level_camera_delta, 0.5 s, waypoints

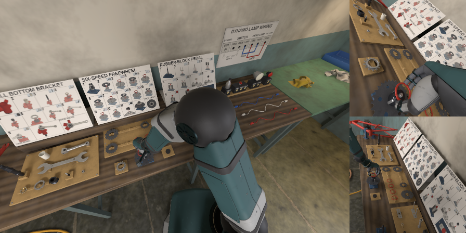R -178 692 335, -2 100 0, -73 -2 68, 39, tips 15 18 124, 21 73 125, 4 71 125. Base. Camera 796, 0 77 64, 100 0 0

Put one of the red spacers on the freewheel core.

R502525503501498499485t501511498i500492498m500498499 B500500500
